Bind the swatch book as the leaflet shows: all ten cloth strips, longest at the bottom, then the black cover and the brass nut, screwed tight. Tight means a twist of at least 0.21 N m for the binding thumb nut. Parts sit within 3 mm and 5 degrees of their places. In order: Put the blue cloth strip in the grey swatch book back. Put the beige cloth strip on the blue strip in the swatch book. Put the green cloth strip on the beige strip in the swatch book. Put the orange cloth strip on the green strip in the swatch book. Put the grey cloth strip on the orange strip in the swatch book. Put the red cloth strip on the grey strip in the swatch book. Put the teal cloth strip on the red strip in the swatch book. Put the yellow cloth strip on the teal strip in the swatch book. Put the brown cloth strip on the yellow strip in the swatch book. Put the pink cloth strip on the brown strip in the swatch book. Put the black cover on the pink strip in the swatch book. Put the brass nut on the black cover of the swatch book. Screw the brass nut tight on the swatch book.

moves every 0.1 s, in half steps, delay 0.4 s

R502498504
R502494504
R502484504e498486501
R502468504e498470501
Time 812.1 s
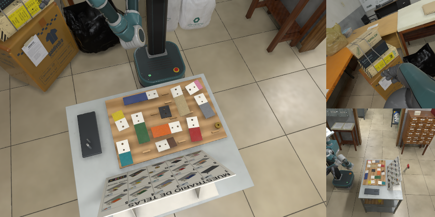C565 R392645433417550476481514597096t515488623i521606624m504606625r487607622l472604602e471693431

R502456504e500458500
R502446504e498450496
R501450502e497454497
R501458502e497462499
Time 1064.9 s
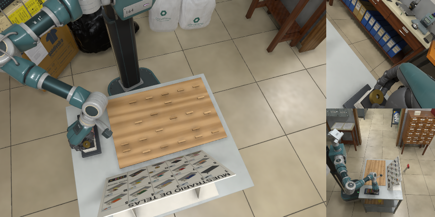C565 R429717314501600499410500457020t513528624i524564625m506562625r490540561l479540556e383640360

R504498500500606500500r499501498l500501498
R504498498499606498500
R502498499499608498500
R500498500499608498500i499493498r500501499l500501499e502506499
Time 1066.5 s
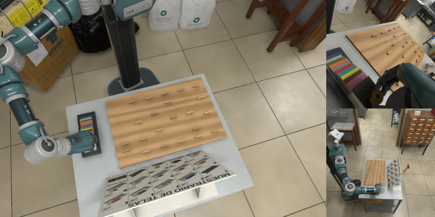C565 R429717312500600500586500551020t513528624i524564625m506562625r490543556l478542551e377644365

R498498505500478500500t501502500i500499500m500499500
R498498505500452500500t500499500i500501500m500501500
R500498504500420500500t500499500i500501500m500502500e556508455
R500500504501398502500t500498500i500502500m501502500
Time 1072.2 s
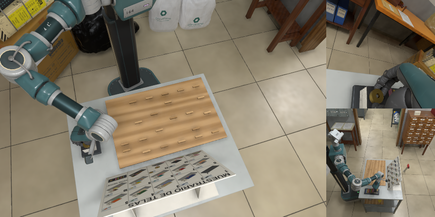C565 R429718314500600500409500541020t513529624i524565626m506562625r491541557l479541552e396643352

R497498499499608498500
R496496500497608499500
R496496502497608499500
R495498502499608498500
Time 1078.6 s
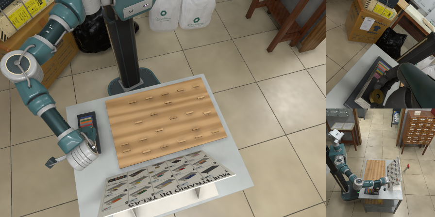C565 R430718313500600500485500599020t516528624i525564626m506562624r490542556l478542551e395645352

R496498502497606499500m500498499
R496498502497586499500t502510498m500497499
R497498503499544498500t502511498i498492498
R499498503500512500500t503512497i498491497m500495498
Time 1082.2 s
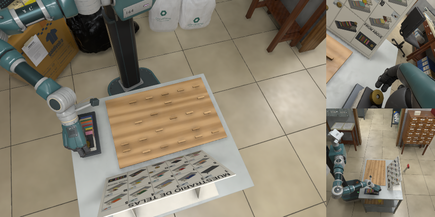C565 R428717313500600500524500403035t515522624i524571625m506572625r490540566l478539560e361640384

Rt500505500i500496500m500496500
Rt500499500m500496501
Ri500496500m500496500
Ri499501500m500495500
Rm500494500
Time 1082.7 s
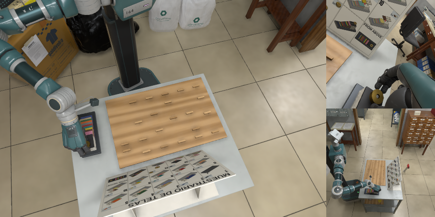C565 R428717313500600500524500403026t515527625i524567625m506567625r490540566l478539560e360640385

R502500504500526500500t500502500i500499500m500499500
R502500505500564500500t500507499i500496500m500498499r500500499l501500499
R505498506498590501500t501511497i500494499m500496497r500500497l501500497
R504498505498602501500t501511497m500495497e552500426
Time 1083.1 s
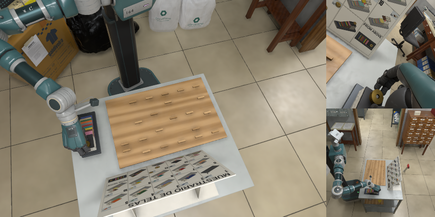C565 R428717313500600500524500403024t515526625i524566625m506562626r490540566l478539560e361640384

R506498504497608499500t503510497i499494498m500494497r500500497l501500497
R506496504498608501500r500500497
R508496503498608501500r500500497l500500498e580496424
R508496503498608501500t504510498m499495498r500500497l500500498
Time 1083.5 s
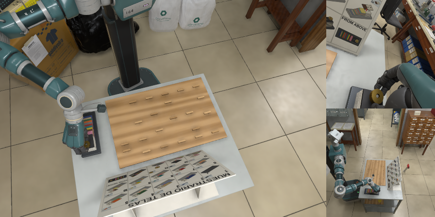C565 R428718314501600501465501406020t513529624i524565625m506562625r490540563l479540557e368640374

R507496501498606501500
R507498501500606500500r500501497l500501498
R507496501500608500500e552510470
R507496501500608500500
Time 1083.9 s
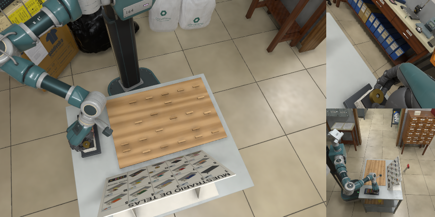C565 R428718314501600500412501452020t513529624i524565625m507562625r490540560l479540555e384640359

R504498500498606501500i498493498r499501499l500501498
R504498500498606501500
R503498501499608498500e509506496
R502498499499608498500i499492498m500496499r500502499
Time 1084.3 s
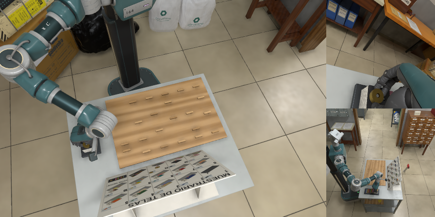C565 R429718314500600500405500530020t514529624i524566625m506562625r490541557l479541553e395643352

R500496500497606499500t502506499i499494499m501499500
R498496501497606499500t502507498m501498499
R496498502497606499500t503508498i499493498m500497499
R496498502499606498500t505510498
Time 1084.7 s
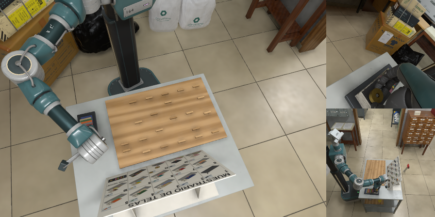C565 R430718313500600500465500594019t515529624i524566625m506561625r490542556l478541551e397645351

R493498503500606500500t507510498
R494498505498608501500
R495498504497588499500
R496498506499544498500
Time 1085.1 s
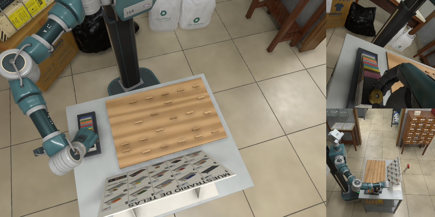C565 R430718312500600500534500594019t512529624i524565625m506560625r490543556l478541551e388646356

Rt509511497m500495498
Rt506510497
R500498504498500501500
hold
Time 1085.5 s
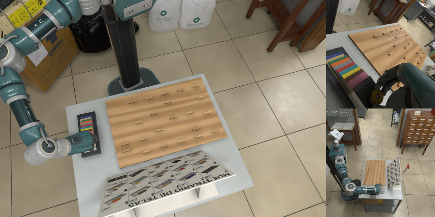C565 R429717312500600500586500550021t514528624i524565625m506563626r490543556l478541551e376644365

hold
R500500504500480500500t502506499i499497499m500497499
R500500504500456500500t500501500i500499500m500499500
R502500504500430500500t500499500i500501500m500501500e554506454
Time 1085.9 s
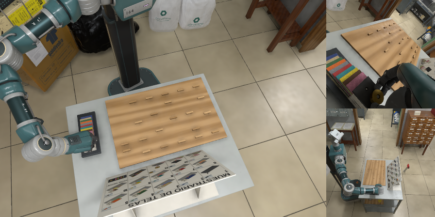C565 R429717312500600500587500550021t515528624i524564625m506563626r490543556l478541551e376644366

R504500505501408502500t499499500i500502500m500502500
R504498505501398502500t499498500i500503500m500502500
R504498505501396502500t499498500i500503500m500503500
R504498505501396502500t500495500i500504500m500507500r500499502l500499502
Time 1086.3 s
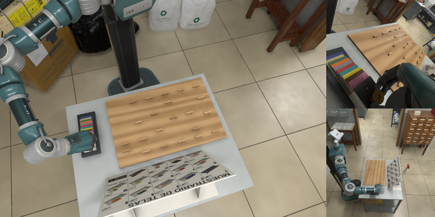C565 R429717312501600500574500568022t516527624i524565625m506563626r490543556l478541551e382645361

R504498505501396502500t500496500r500498506l500498505
R502498504501396502500t500499500m500503499r500499504l500499504
R502498504501396502500r500497504l501498503e517486490
R502498504501396502500r500498504l501499504
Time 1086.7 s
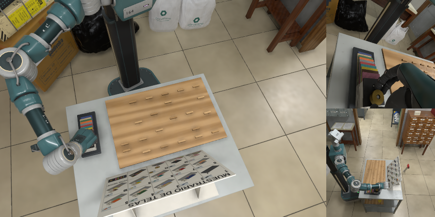C565 R429718313501600499507501600029t515524624i524568625m506567626r490543556l478541551e394646353

R502500504501404502500l501500504
R502500504501440502500
R502498504r500501502
R501498502500498500500
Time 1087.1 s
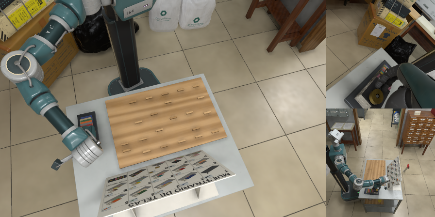C565 R430718313500600500427501568034t515522624i524571625m506571625r490539563l479538557e397643351

hold
hold
hold
hold
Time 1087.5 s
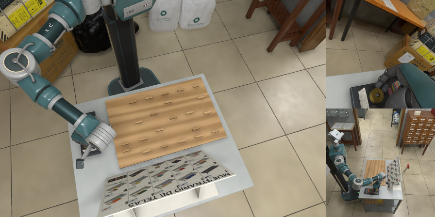C565 R430718314500600500411500546034t515522624i524571625m506571625r490540565l479539559e396643352

R497498503
R495498504
hold
hold
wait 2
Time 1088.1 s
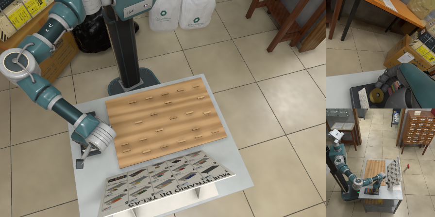C565 R429718314500600500412500547034t515522624i524571625m506571625r490540566l479539559e395643352

hold
R501498502
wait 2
Rt500503500i500498500m500498500
Rt500509500i500492500m500492500
Rt500503499i500499500m500499500
Rt501513497i499494499m500495499r500500498l500500499
Rt502524492i498489497m500491496r500500497l500500497
Rt503532487i498484495m500486494r500500497
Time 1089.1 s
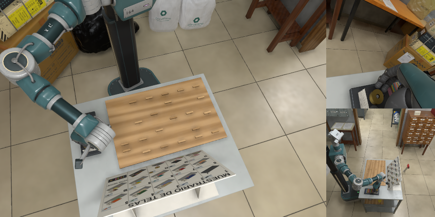C565 R429718314500600500412500547031t515524624i524569625m506570625r490540566l479539559e395643352

R500496504500506500500r500500497l501500497
R499496503500538500500t504531487i498483494m499488495r500500497
R499498503498574501500r500500497l501501498
R499498503498590501500r500500497l500501498
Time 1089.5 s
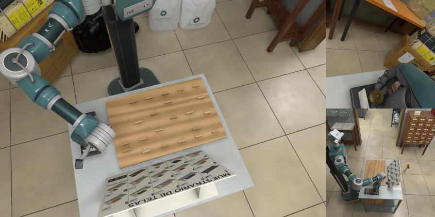C565 R429718314500600500411500547020t515530624i524566625m506564624r490540564l479539557e395643352

R499496503499586498500t508530488m500490496l500500498
R499496503499554498500t511529488i496484495r500501497l500500498
R500496504500522500500
R500496504t515527489i496485495l500501499
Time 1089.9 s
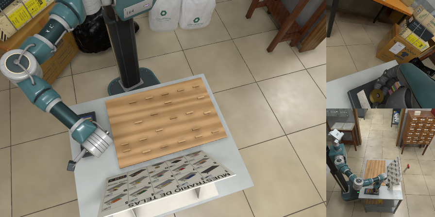C565 R430718313500600500434500575017t511532623i525565625m505562623r490540560l479540554e397645351

Rt516526490i496486495m500492497r499501499l500501499
Rt514523491m500497499
R495498502498498501500t510517494i497488496m500499500
R495498502500480500500t502506498i500496499m500501500r501500500
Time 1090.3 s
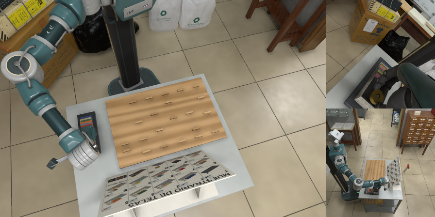C565 R430718313500600500462500592015t508533623i525565625m505560623r490541557l479540552e396646351

R495498502500462500500t499500500i501500500
R495498502500446500500t499499500i501501500m500502500
R497498503500436500500t499499500i500501500m500503501e498488501
R497498503499432503500t500499499i500502499m500503500
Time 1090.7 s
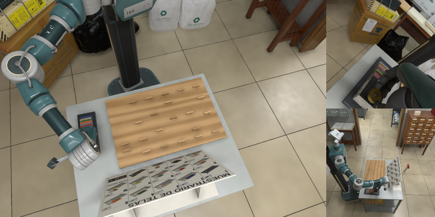C565 R430718313500600500459500591014t511533623i524566625m505558622r490542556l478541551e396645351

R499498503499436503500t501495500i500505500m500506501r500499502l500499501
R499498503500460500500t503493500i500504500m501510501r500498503l501498503
R501498502500486500500t504494501i499502500m501510502r499499506l500498505
Rt503497501i499500500m501505502r499500504
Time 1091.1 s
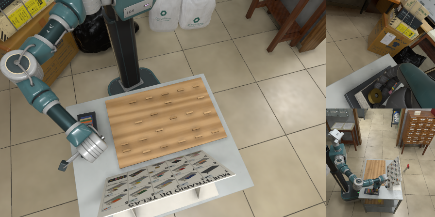C565 R429718314501600500426500567020t510529624i525568625m505561623r491542556l478541551e396643352

Rl500500502
R500498504500500500500t501504500i500498500m500499500r500500504l501500504
R500498504t501506500i500492500m500493500
Ri500490500m500489500
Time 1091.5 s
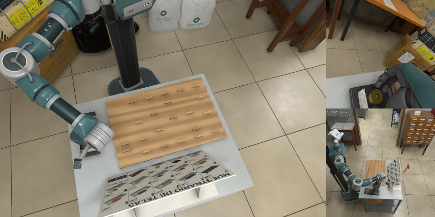C565 R429718314500600500412500547034t513522624i524572625m506571624r490540561l479539555e395643352

Rt500504500i500495500m500496500
Rt500499500i500501500m500496500
Rt501511497i499493498m500496498r500500499l500500499
Rt503524492i498486496m499490496r500500497l500500497
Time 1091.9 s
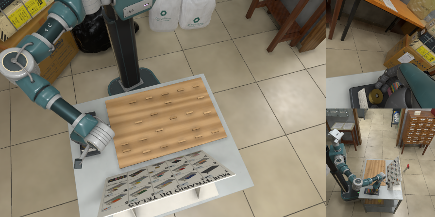C565 R429718314500600500411500547026t515526624i524567625m506567625r490540566l479539560e395643352

Rt503527490i497484495m499488494
R501498502500506500500t502521493i498487496m500492496r500500497l501500497
R501498502500538500500t502521493i498485496m500492497r500500497l501501497
R500498500498574501500r500500497
R500498500498590501500t504523492i497485495r500500497l500500498
